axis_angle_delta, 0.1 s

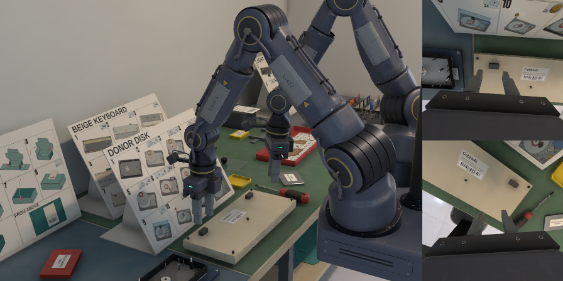R 380 -67 131, 7 4 -100, 58 -81 0, 38. L 465 168 92, 3 -3 -100, -1 -100 3, 42. Base. Camera -234 1229 754, 50 -80 -34, -85 -53 -2

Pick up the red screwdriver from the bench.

right position: 0.4 -2.2 -0.3; rotation: -0.01 0.03 1.00 20.1
left position: -1.4 1.7 5.3; rotation: 0.08 -0.94 -0.32 2.5
base: 0.0 0.0 0.0
